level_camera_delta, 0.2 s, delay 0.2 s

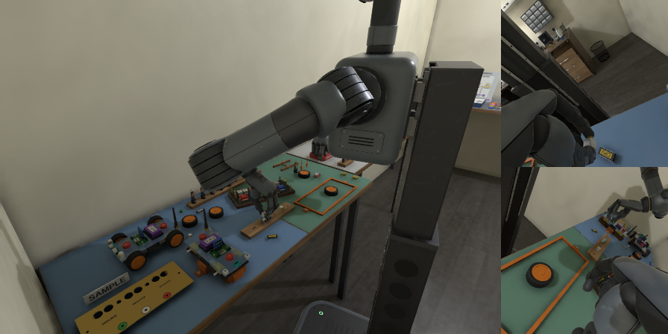R 315 511 1168, 0 100 -1, -59 -1 -80, 31, tips 17 14 109, 27 79 110, 6 44 75, -13 40 67. L 28 523 765, 4 100 -2, -86 4 51, 5, tips 16 -36 123, 25 -61 125, 6 -54 122, -13 -41 58. Base. Camera 632, -1 42 91, 100 4 0

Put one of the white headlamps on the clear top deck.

R500500500t500500500i500500501m500500500r500500500 L466497404499503501495t502495499i499508498m500498500r500499499 B500500500
